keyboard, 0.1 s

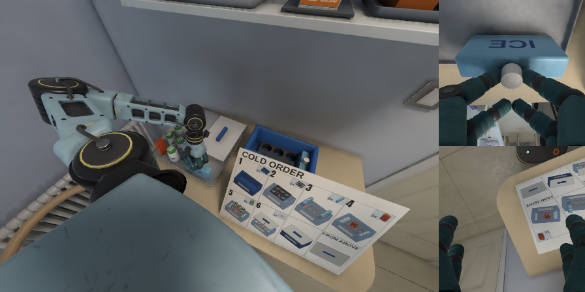R 396 237 -51, 0 100 0, -70 0 72, 112, tips 19 -66 131, 19 66 131, -19 66 131, -19 -66 131. L -102 524 298, -12 97 -20, 86 0 -50, 16, tips 19 16 131, 19 -17 131, -19 -8 128, -19 8 128. Base. Head 46 53. Camera 625, 0 80 60, 100 0 0

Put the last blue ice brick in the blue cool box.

L> x16 middle 0 -1 1 ring 0 1 1
